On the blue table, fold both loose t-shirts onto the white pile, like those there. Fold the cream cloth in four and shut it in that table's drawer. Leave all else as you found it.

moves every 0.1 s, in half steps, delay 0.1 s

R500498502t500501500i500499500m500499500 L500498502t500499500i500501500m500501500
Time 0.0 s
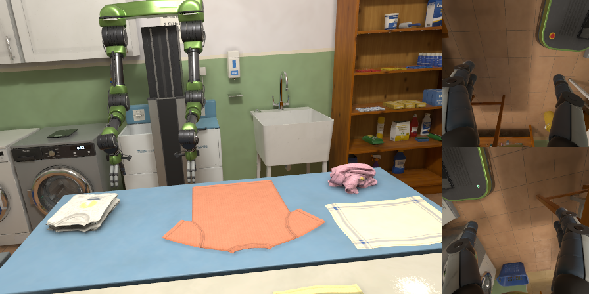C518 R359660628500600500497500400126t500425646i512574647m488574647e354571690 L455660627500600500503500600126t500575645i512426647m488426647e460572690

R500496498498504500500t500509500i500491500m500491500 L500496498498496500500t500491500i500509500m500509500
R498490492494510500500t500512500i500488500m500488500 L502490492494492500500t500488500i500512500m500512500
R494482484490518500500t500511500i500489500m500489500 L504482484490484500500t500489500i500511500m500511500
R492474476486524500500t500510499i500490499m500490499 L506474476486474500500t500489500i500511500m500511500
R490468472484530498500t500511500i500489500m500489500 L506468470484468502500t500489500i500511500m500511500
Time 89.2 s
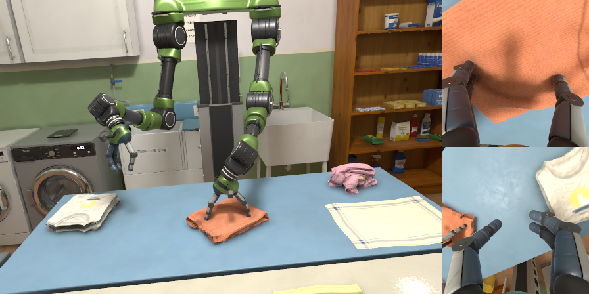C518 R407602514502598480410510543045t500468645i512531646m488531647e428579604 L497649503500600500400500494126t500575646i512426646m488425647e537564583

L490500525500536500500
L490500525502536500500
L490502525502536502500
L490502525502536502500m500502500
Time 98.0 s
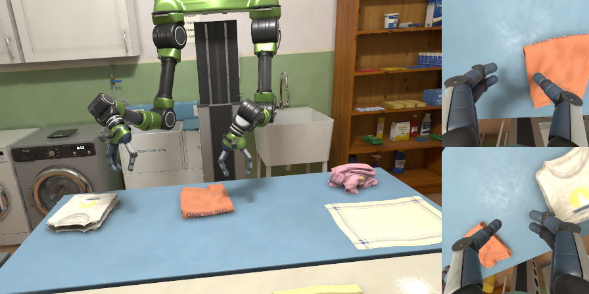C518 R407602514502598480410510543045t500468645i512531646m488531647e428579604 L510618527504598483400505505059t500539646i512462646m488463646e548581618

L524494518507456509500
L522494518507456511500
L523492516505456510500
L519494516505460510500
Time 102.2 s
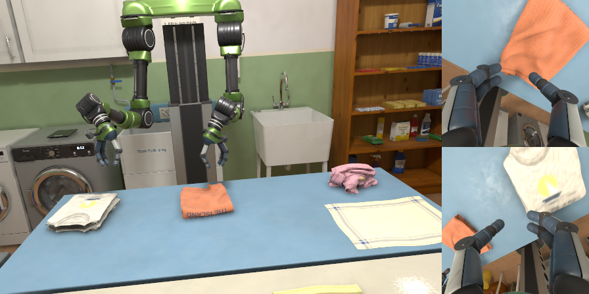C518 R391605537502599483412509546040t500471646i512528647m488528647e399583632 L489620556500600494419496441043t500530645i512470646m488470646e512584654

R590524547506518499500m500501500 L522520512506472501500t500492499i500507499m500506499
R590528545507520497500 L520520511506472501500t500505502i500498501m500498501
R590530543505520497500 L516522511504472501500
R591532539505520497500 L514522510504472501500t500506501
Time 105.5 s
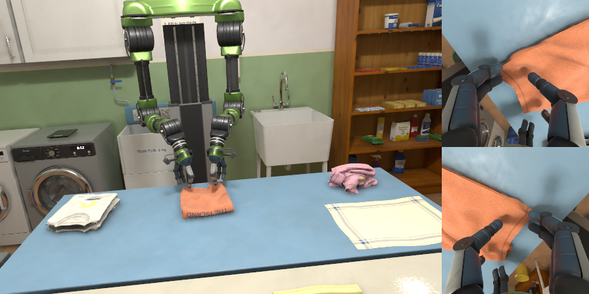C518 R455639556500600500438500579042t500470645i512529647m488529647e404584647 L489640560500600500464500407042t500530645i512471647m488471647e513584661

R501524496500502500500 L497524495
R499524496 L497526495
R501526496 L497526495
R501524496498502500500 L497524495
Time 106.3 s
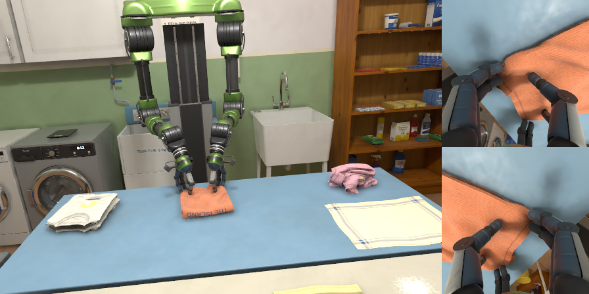C518 R455647554500600500439500579042t500470645i512529647m488529647e405584645 L489647558500600500464500407042t500530645i512471647m488471647e512584659

R500506500
L500504500
hold
hold
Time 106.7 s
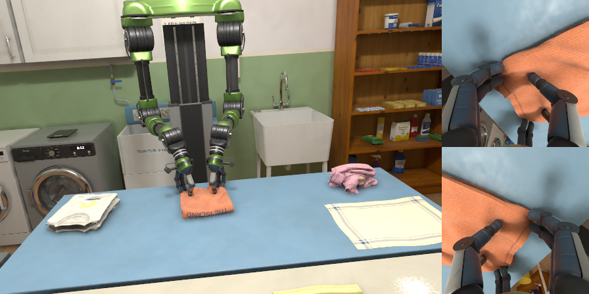C518 R455648554500600500439500580042t500470645i512529647m488529647e405584645 L488648558500600500464500407042t500530645i512471647m488471646e512584659

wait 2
R500502502 L500502502t500501500
R500506502
R500508502 L500504502t500501501
R500510502 L500504502
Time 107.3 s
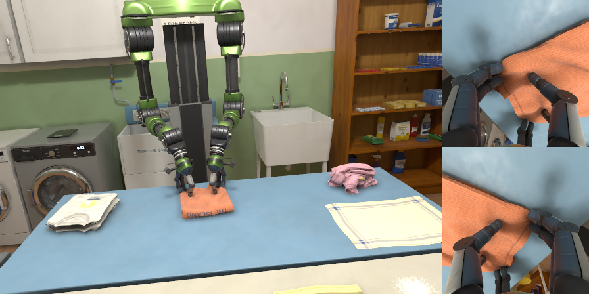C518 R455649554500600500439500580042t500470645i512529647m488529647e405584645 L488649558500600500464500407042t500530645i512471647m488471646e512584659

R500510502 L500504502
R498508502 L500504502
R498506502
L500506502t500501500
Rm500500499
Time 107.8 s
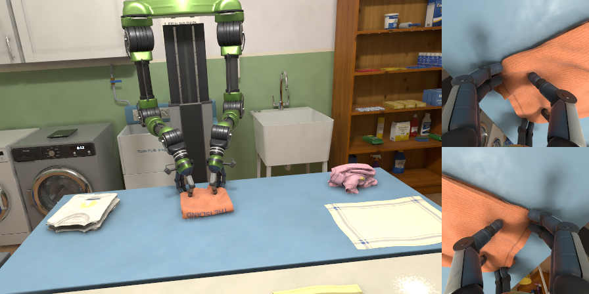C518 R455649554500600499439501580041t500471645i512529647m488529647e405584645 L488649558500600499464499407041t500530646i512471647m488471646e512584659

Rt500498501 Lm500500501
Lt500502500
L500504502
hold
Rm500501501 Lm500499500
hold
Rt500497501
Rt500503501i500496500m500497501 Lt500497500i500504500m500504500
R500506500t500504500i500495500m500496500 L498504500t500496500i500505500m500505500
Rt500505500i500495500m500495500 L498506498t500496500i500505500m500505500
R502506498t500505500i500495500m500495500 L497506495t500496500i500505500m500505500
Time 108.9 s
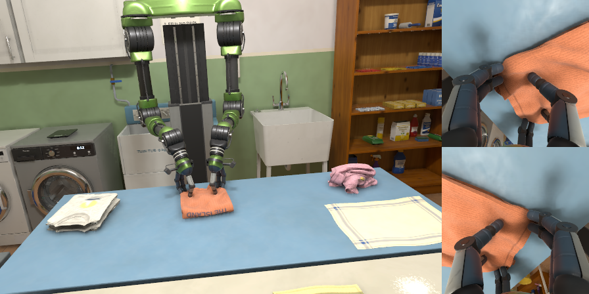C518 R455649554501600499439501579036t500473646i512525647m488527647e405584644 L488649558500600499464499407037t500528645i512474647m488474647e512584658

R502506498t500505500i500495500m500495500 L497506495t500496500i500505500m500505500
R502508498t500505500i500495500m500495500 L497504495t500496500i500505500m500505500
R502508498t500505500i500495500m500495500 L497506495t500496500i500505500m500505500
R502506498t500505500i500495500m500495500 L497506495t500496500i500505500m500505500
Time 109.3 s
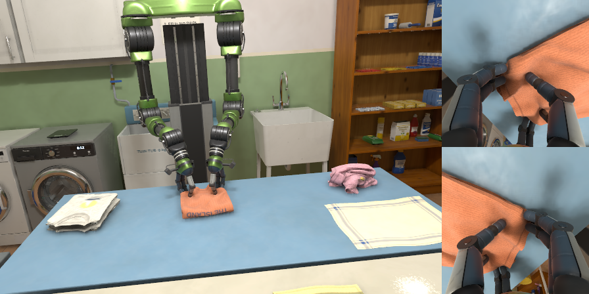C518 R456649553501600499439501579027t500477645i512521647m488523647e406584643 L488649557500600499464499407028t500524645i512479647m488478647e512584657

R502506498i500495500m500494500 L497504495t500496501i500505500m500505500
R502508498t500505500i500494500m500494500 L499504496t500496501i500505500m500505500
R502508498i500494499m500494499 L499506496t500496501i500506500m500505500
Rt500504500i500494499m500493499 L498506498t500495500i500506500m500506500
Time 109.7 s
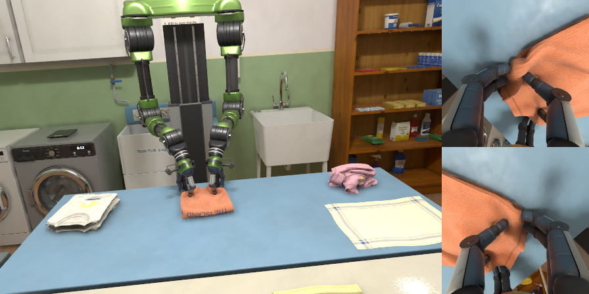C518 R456649552500600499439501580019t500481645i512516647m488519647e406584642 L487649555500600499464499407020t500520646i512484647m488481647e512584656

Rt500499500i500494499m500493499 Lt500494500i500506500m500506500
R500506502t500499500i500495500 Lt500494500i500506500m500506500
Ri500495500m500494500 Lt500494500i500507499m500507499
Ri500495500m500494500 Lt500500499i500508499m500508499
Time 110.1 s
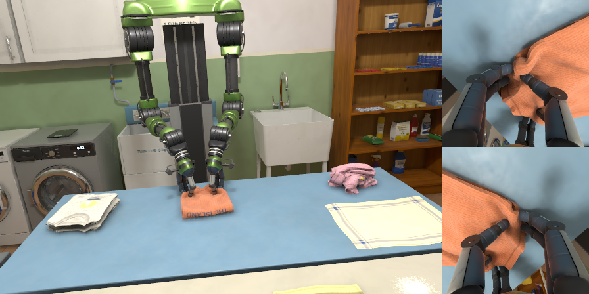C518 R457649552500600499439501580014t500481645i512511647m488514647e406584642 L487649555500600499464499407011t500515646i512489648m488485648e511584656

R500508502t500499501i500494500m500494500 Li500508499
Ri500494499m500493499 Li500508499m500507499
R500506502i500493499m500492499 Li500508499m500507499
Ri500493499 Lt500499500m500507499
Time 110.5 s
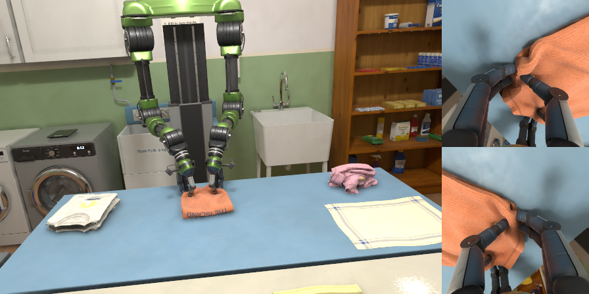C518 R457649552500600499439501580011t500481645i512507647m488511648e406584642 L487649555500600499464499407009t500517645i512494648m488489647e512584656

Ri500493499m500493499 Lt500499500m500507499
Rt500501500i500498499m500497499 Lt500495499i500507497m500505498
Rt500512496i500491495m500489495 Lt500484493i500515492m500513494
Rt500522491i500484491m500482491 Lt500474487i500522487m500520489
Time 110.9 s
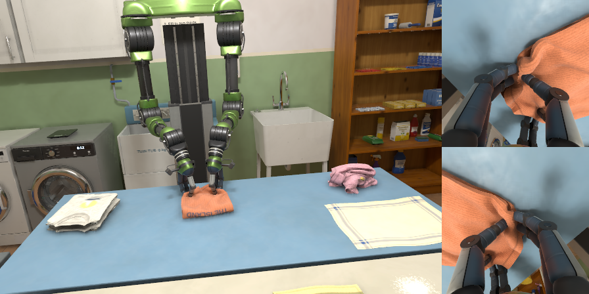C518 R457649552500600499439501580007t500481645i512504647m488508647e406584642 L487649555500600499464499407005t500517645i512496648m488493647e512584656

Rt500528486i500478488m500477488 Lt500473485i500524486m500521488
L500504502t500474487
R497506504t500525487 Lm500519490
Ri500480489
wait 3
R498498502 L502496502
R498490500 L502488500
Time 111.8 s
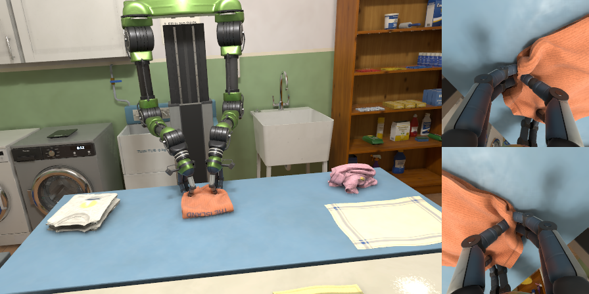C518 R457649552500600499439501580003t500484644i512502646m488505646e406584642 L487649555500600499464499407003t500516644i512497647m488495646e512584656

R499478496 L505476497
R499466494 L505464495
R499456492502502500500 L505456493
R500452490 L506452491
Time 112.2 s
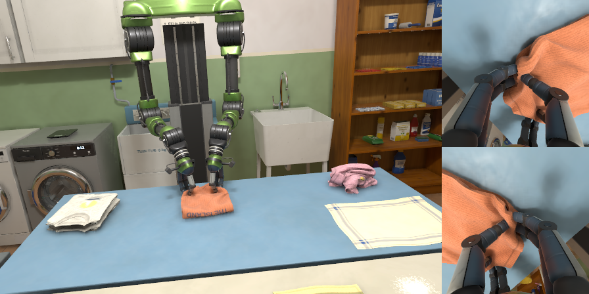C518 R457646551500600500439500580003t500484644i512502646m488505646e407584642 L488645554500600500464500407003t500516644i512497647m488495646e512584656

R500452488 L504452490502500498500
R500452486 L504452488
R500454486 L504454487
R501454484 L505454485
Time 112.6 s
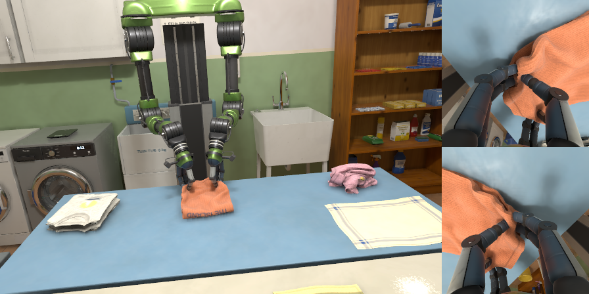C518 R457638549500600501440500580003t500484644i512502646m488505646e407584639 L489638552500600500464500407003t500516644i512497647m488495646e511584653

R501454484 L505454485
R501454482 L505454485
R503454482 L503454482
R503456480 L503456480
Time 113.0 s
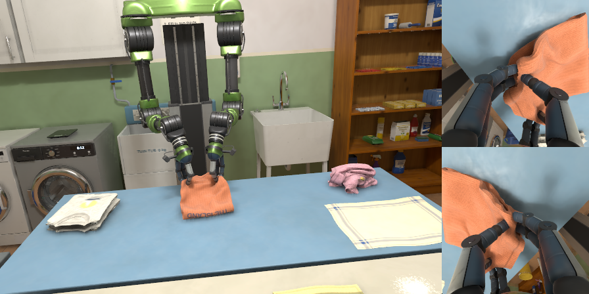C518 R457631546500600501440500580003t500484644i512502646m488505646e409583637 L489631550500600501464501407003t500516644i512497647m488495646e511583650

R504456478 L503458480
R502458478 L504458478
R501462480 L503462480
R501468484 L503468484
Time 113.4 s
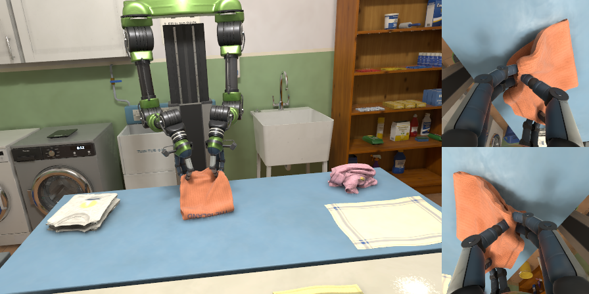C518 R457624542500600501440500580003t500484644i512502646m488505646e411583633 L490624546500600501464501407003t500516644i512497647m488495646e510582646

R502476488 L502476488
R502482490 L501482492
R501488494 L501488496
hold
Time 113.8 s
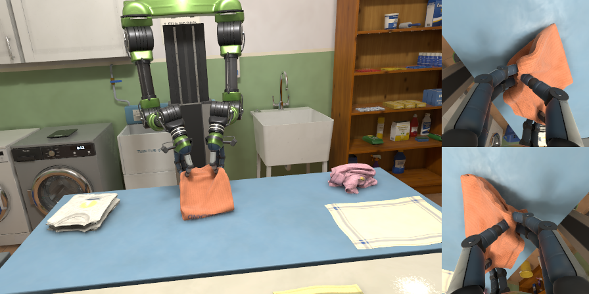C518 R458621540500600501440500580003t500484644i512502646m488505646e412582630 L490620544500600501464501407003t500516644i512497647m488495646e510582644

hold
hold
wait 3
R499504506 L500502502
R498512512 L499504504
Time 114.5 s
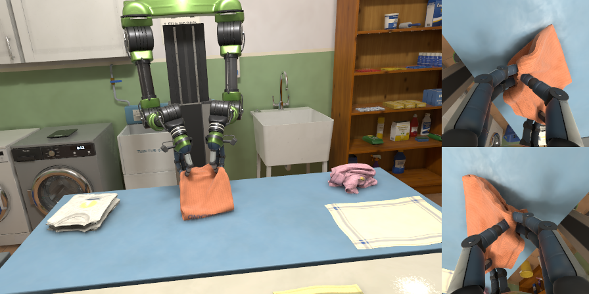C518 R458620539500600501440500580003t500484644i512502646m488505646e412582630 L490620544500600501464501407003t500516644i512497647m488495646e510582643

R495522519 L497508506
R494528523 L497512508
R494532525 L494514509
R494534525 L494516509498500502500
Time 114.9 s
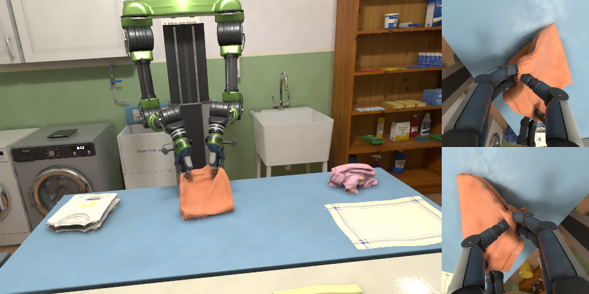C518 R457625543500600501440499580003t500484644i512502646m488505646e410583633 L490622544501600501464501407003t500516644i512497647m488495646e510582644

R494538525 L494516509
R494538525 L494516509
R496538526498498500500 L495516507
R496540526 L495518507
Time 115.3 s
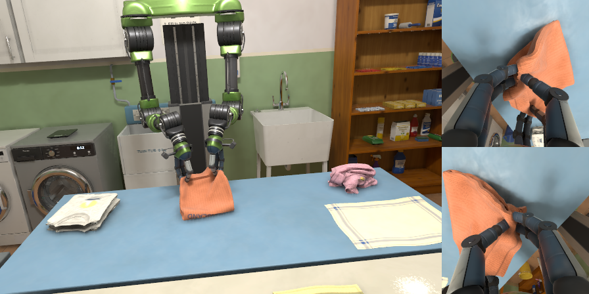C518 R456631546500600501440500580003t500484644i512502646m488505646e408583637 L489625545500600500464500407003t500516644i512497647m488495646e510582646

R496540524 L493518507
R494540523 L493518507
R494540521 L493518507
R494540521 L493520507
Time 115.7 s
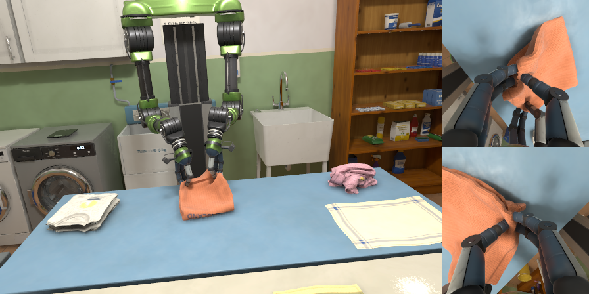C518 R455637549500600500439500579003t500484644i512502646m488505646e407584641 L488628546500600500464500407003t500516644i512497647m488495646e510583647

R494540521 L491520507
R495540519 L491520505
R497536518 L491518505
R498530514 L493516505
